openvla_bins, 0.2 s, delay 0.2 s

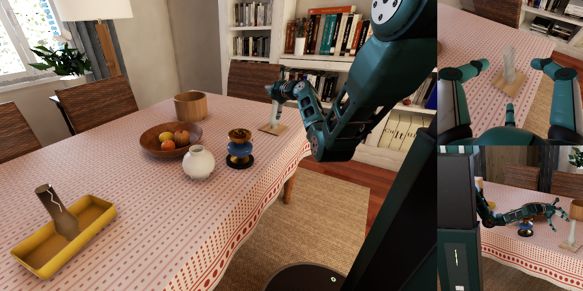R 278 -222 979, 15 1 99, 84 53 -13, 112, tips 0 -50 152, 43 25 153, -80 46 150. Base. Camera 1296, -6 -85 -52

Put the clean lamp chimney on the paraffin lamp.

130 136 149 128 128 128 193 128 128 128 128 128 128 128 128 128 128 128 128
